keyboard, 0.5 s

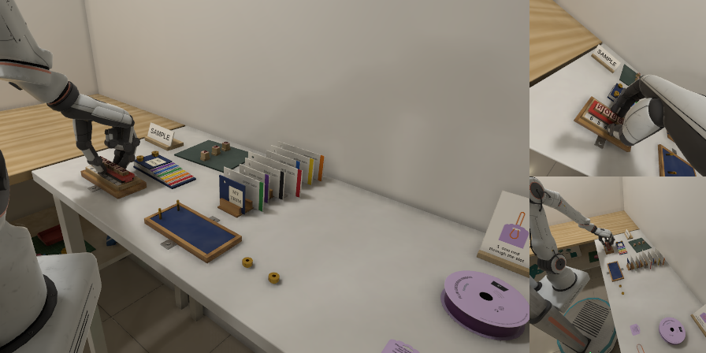R -358 394 838, 3 100 3, 62 -4 78, 26, tips 21 42 176, 33 90 178, 8 90 178, -14 61 79, -31 59 72. Base. Camera 444, 2 44 90, 100 -4 0

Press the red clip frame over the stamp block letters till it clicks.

> f2 z11 thumb 0 -9 1 index 0 9 0 middle 0 8 1 ring 0 -3 4 little 0 -2 4
